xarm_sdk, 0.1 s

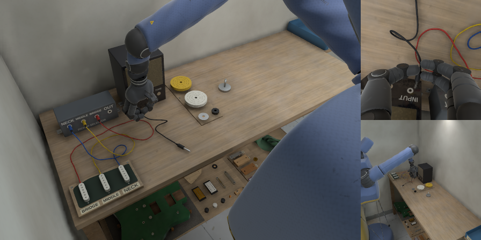R 690 269 50, 10 2 -99, -31 95 -1, 0, tips 0 -14 158, 15 8 159, -15 10 161. Base. Camera -107 420 821, 65 -26 -71, -37 -93 0
arm.set_servo_cartesian([690.0, 268.6, 50.2, -179.6, 5.7, -161.9])
arm.set_gripper_position(1)
arm.move_thumb(0.0, -13.5, 158.2)
arm.move_index(15.2, 8.2, 158.8)
arm.move_middle(-15.2, 10.2, 160.6)
base.move(0.0, 0.0, 0.0)

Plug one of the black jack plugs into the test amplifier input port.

arm.set_servo_cartesian([692.0, 265.8, 50.1, -179.6, 5.8, -161.9])
arm.set_gripper_position(0)
arm.move_thumb(0.0, -9.9, 156.1)
arm.move_index(15.2, 7.7, 158.3)
arm.move_middle(-15.2, 5.8, 158.3)
base.move(-0.1, 0.0, 0.0)
